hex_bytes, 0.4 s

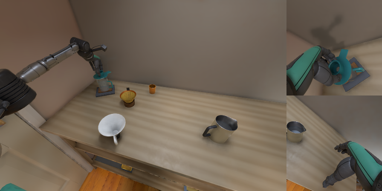R 498 248 91, 0 100 0, 26 0 96, 96, tips 15 -12 123, 21 106 124, 4 106 125, -13 107 122, -28 104 102. L -300 317 636, 0 100 -1, 13 -1 -99, 41, tips 15 -18 124, 21 -74 126, 4 -75 125, -12 -68 122, -27 -70 109. Base. Head 15 33. Camera 479, -2 64 77, 100 4 0

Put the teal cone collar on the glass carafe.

8008008008008008000008008008008008008008008008008008008008008008007FC7F6822800800800B957F584B8208007E380380A7EF80B800800800800800800800800800800800
